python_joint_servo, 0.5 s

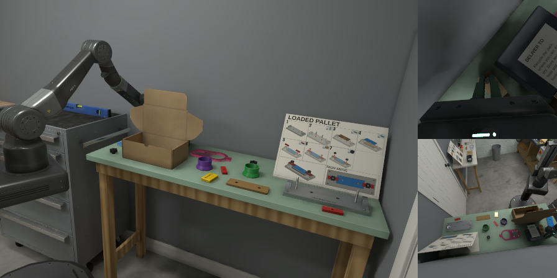R joints -15 59 68 -21 38 -129, 749 76 900, 34 -14 -93, -35 -94 1, 11. Torso joints 499. Base. Camera -131 -1202 1382, 67 68 -30, 73 -68 7
arm.servo_j([-0.269, 1.028, 1.179, -0.374, 0.658, -2.245])
arm.gripper.move(0.011)
torso.move(0.499)
base.move(0.000, 0.000, 0.000)

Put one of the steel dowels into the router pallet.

arm.servo_j([-0.218, 0.882, 1.092, -0.297, 0.895, -2.333])
arm.gripper.move(0.008)
